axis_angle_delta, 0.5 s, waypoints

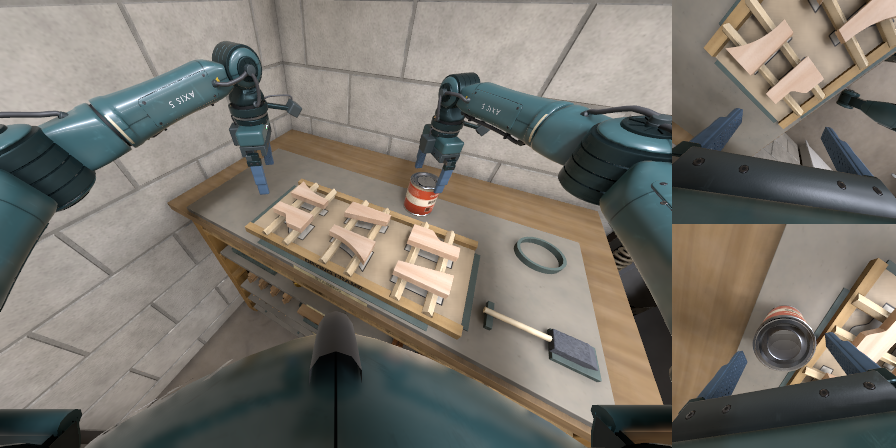R 635 -255 133, 1 0 -100, -99 -17 -1, 110. L 559 162 190, 0 -1 -100, -99 -11 0, 110. Base. Head 0 46. Camera 110 0 484, 69 0 -72, 0 -100 0

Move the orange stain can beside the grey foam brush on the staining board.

right position: 0.0 0.0 -4.6; rotation: -0.02 -0.68 0.74 0.3
base: 0.0 0.0 0.0
head: 0.1 -0.1
